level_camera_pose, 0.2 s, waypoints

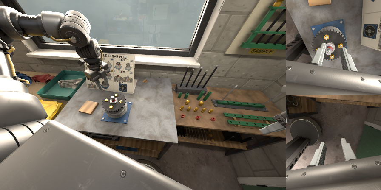R 478 353 137, 0 100 0, 98 0 18, 39. L -225 378 404, 0 100 0, 54 0 84, 38. Base. Head 22 49. Camera 604, 0 75 66, 100 0 0
R619588284500600500598500518039 L444594351500600500554500584038 B500500500 E500500

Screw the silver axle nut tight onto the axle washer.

L437589357500600500554500584038
